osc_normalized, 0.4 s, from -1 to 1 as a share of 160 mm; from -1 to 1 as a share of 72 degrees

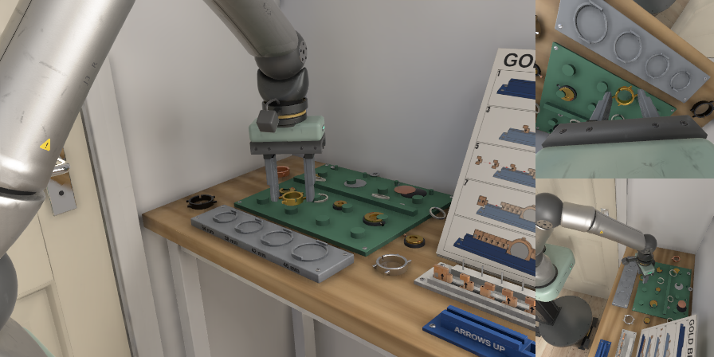R 553 83 50, 0 0 -100, -57 82 0, 46. Camera -36 -548 404, 61 71 -35, 73 -67 -9

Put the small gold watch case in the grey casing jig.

[-0.306, 0.403, -0.003, 0.004, 0.001, 0.216, 0.22]
